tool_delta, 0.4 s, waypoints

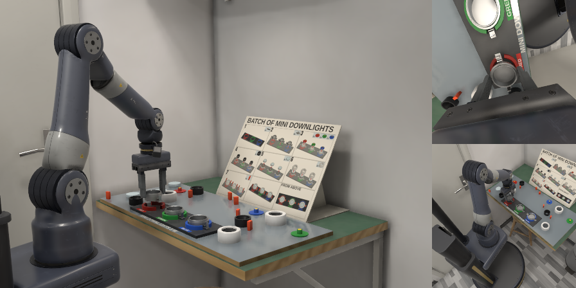R -204 383 1504, 0 100 0, -80 0 -60, 57. Base. Camera 453, 0 16 99, 100 3 0

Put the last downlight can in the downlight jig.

R500500515500500500490 B500500500
